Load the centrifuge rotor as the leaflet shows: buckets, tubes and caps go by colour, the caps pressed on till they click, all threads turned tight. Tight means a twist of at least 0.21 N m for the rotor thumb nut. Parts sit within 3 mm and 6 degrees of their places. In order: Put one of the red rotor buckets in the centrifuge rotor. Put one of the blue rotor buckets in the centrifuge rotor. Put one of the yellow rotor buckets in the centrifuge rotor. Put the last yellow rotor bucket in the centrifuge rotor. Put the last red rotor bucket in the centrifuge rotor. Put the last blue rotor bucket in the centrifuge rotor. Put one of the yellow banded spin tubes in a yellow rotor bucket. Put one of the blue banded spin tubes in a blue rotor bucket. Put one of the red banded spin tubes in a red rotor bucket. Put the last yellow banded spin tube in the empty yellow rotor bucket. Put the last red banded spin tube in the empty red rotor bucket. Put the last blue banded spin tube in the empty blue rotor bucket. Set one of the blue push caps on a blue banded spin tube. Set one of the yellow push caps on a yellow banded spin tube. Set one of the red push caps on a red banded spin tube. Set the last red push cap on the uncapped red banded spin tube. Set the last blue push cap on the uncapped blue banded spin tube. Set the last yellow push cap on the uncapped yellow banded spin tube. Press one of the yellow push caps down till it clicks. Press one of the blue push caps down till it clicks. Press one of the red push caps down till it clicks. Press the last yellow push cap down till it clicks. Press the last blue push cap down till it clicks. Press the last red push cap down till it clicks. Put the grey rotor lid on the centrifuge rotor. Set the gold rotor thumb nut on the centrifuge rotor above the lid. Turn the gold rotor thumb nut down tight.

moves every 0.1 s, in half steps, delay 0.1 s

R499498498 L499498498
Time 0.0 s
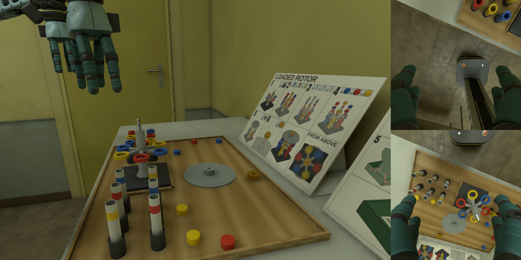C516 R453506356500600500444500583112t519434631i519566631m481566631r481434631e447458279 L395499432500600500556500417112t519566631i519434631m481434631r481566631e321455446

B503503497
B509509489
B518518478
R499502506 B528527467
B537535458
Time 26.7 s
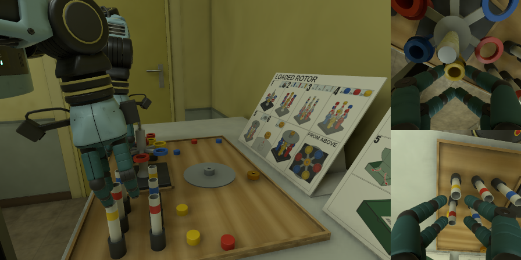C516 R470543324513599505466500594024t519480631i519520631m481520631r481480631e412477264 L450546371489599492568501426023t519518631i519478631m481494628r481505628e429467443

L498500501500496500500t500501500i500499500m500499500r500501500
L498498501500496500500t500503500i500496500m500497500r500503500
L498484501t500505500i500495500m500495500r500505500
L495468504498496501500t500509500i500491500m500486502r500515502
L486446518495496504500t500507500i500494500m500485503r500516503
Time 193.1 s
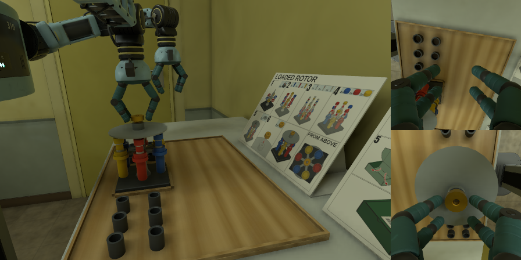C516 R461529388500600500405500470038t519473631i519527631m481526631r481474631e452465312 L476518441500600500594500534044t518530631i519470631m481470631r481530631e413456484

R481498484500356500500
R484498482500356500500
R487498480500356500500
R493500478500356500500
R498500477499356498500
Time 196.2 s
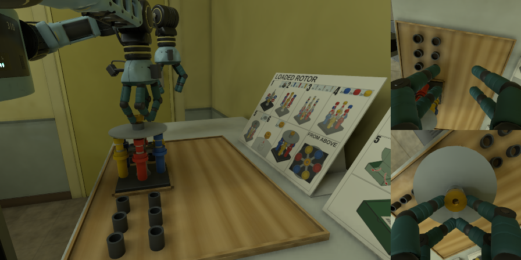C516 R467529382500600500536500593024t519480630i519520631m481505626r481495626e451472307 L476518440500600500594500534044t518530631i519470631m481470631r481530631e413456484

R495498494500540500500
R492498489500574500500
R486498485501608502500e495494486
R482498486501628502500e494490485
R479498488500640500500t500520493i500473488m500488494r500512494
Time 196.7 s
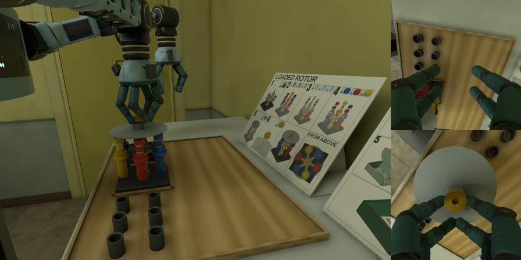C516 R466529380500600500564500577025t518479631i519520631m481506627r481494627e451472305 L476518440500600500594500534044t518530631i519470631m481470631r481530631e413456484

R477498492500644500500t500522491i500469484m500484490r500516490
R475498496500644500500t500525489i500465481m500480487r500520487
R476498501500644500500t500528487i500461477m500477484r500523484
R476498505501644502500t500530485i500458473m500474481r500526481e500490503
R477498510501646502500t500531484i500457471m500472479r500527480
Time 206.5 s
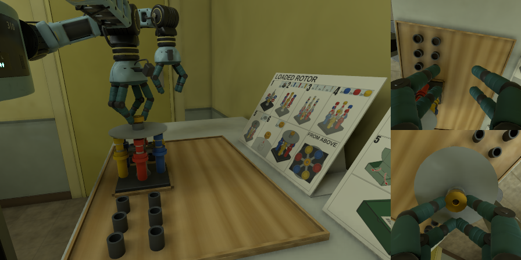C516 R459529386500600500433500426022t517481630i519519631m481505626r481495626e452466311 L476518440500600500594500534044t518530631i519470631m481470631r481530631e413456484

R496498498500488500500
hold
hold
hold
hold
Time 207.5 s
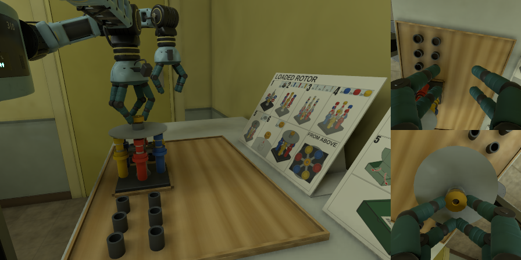C516 R459529387499600500428500431022t517481630i519519631m481505626r481495626e452467311 L476518440500600500594500534044t518530631i519470631m481470631r481530631e413456484

Ri499456469r500527480
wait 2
Ri499456469
Ri499456469
R498500501499504498500t501516494i499474488m500485491r500515491
Rt500499500i500499500m500499500r500499500
R498498501500506500500t500498500i500502500m500502500r500498500
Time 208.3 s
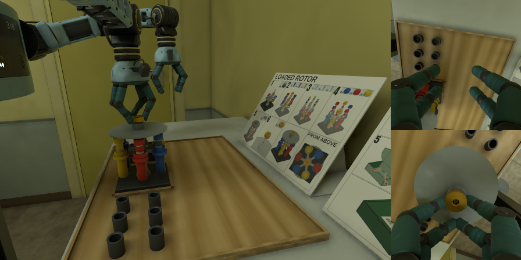C516 R460529387500600500424500435023t517481630i519520631m481505626r481495626e452467311 L476518440500600500594500534044t518530631i519470631m481470631r481530631e413456484

R498498501500508500500t500496500i500504500m500504500r500496500
R498490501t501493500i500506499m500512502r500488502
R499478498t501492500i500506499m500515503r500485503
R499460488t502497501i500503500m500514504r500485504
R504444472m500511503r500489503
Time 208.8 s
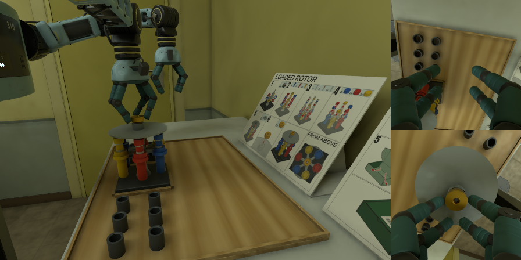C516 R460528387500600500422500438037t517474630i519526631m481515628r481485628e452466311 L476518440500600500594500534044t518530631i519470631m481470631r481530631e413456484

R510438443t501491500i500510500m500518502r500482502
R517444412t500489500m500516501
R521454389500498500500
R526466375i500505500r500494500e449500398
R527474370
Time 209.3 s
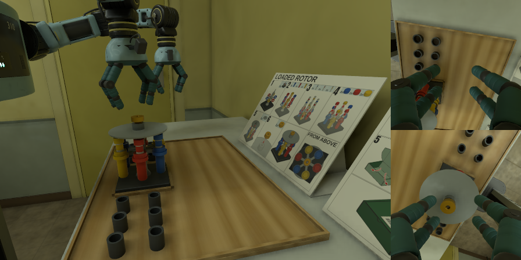C516 R462517375500600501422501438056t518463631i519536631m481535631r481465631e447463300 L476518441500600500594500534044t518530631i519470631m481470631r481530631e413456484

R526482368498498501500
R526490368
R526496368
R525504374497498500500
R523512385
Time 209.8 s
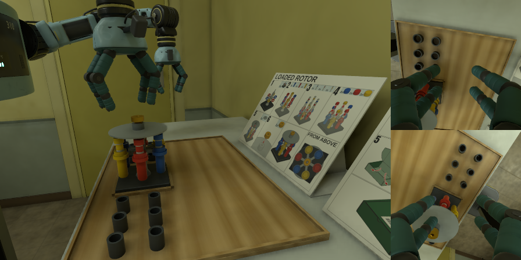C516 R468513349500600501423501437060t518462631i519538631m481538631r481463631e434466280 L476518440500600500594500534044t518530631i519470631m481470631r481530631e413456484

R517520410497498500500
R510524440
R505520466
hold
R499504496
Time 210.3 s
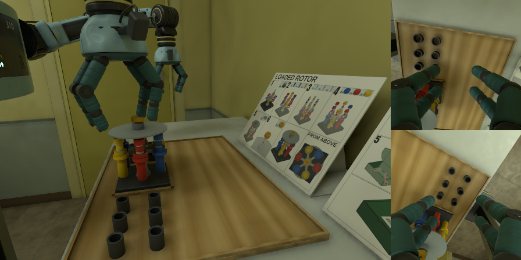C516 R472517331500600500423500436060t518462631i519538631m481538631r481463631e425471271 L476518440500600500594500534044t518530631i519470631m481470631r481530631e413456484

hold
hold
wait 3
R498498504
hold
hold
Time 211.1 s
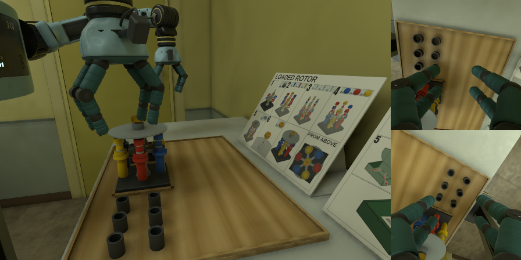C516 R472518331500600500423500436060t518462631i519538631m481538631r481463631e424471271 L476518440500600500594500534044t518530631i519470631m481470631r481530631e413456484

hold
hold
hold
hold
hold
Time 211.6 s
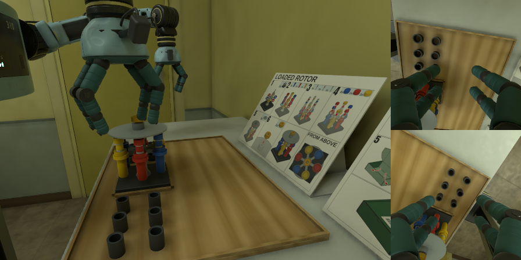C516 R472518331500600500423500436060t518462631i519538631m481538631r481463631e425471271 L476518440500600500594500534044t518530631i519470631m481470631r481530631e413456484

hold
hold
hold
hold
hold
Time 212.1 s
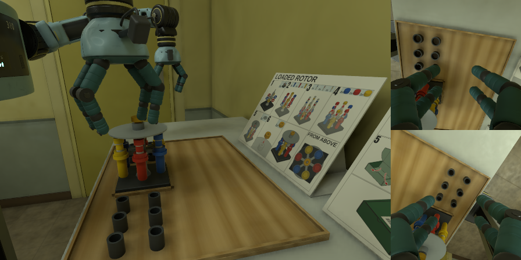C516 R472518331500600500423500436060t518462631i519538631m481538631r481463631e425471271 L476518440500600500594500534044t518530631i519470631m481470631r481530631e413456484

done
